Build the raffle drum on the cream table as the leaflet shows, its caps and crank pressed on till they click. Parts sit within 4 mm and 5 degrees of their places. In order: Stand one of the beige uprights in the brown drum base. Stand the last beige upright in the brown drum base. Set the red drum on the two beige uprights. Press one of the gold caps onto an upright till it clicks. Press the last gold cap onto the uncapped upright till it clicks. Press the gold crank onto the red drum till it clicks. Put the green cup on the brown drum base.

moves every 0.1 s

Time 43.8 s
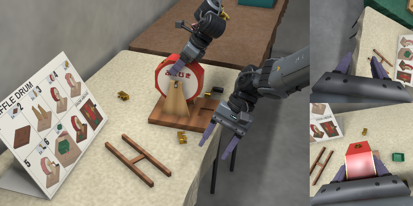C533 R518656547445582517529500596062e565598625 L540662441456587480414465538058e588556387

R500503500
hold
hold
hold
R500500500501500500515
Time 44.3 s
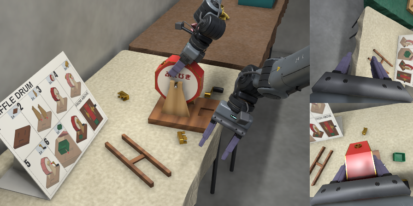C533 R518657547445582517529500596062e565598625 L540662441456587480414465538058e588556387

hold
hold
hold
hold
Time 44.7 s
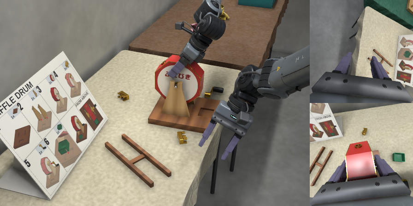C533 R518657547445582517529499596077e565598625 L540662441456587480414465538058e588556387

hold
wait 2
R504489498
R508477497
R511471497e512506501
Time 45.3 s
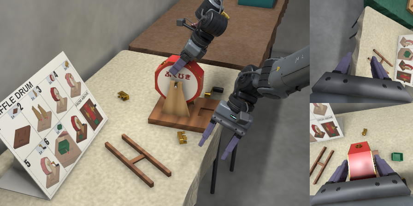C533 R519652547445582517529499596077e567600625 L540662441456587480414465538058e588556387

R510469498e511505500
R503469500499498500500e511503503
R494473503497494501491e511500510
R476485512495488502500
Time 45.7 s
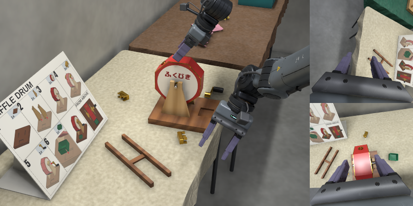C533 R521639547444582513524501597077e572601627 L540662441456587480414465538058e588556387

R459495519494484503500
R451502523493482505500
R451506522493481506500
R454513523495480506500e499477530
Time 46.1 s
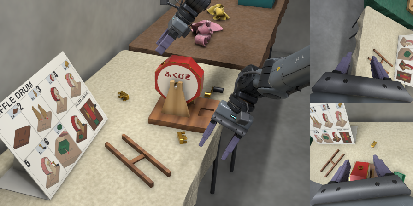C533 R501639555439579490498511599068e578597639 L540662441456587480414465538058e588556387

R457521524496480506500e496476527
R463530524497480507500e497481520
R470537523499481507500
R476543521501482507500
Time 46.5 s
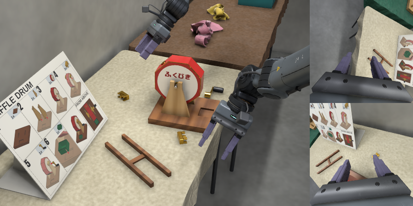C533 R485651565438572469468513594068e577589647 L540662441456587480414465538058e588556387

R481547520502482506500
R484549519502483506500
R486549518502485507500
R487548516502486507500
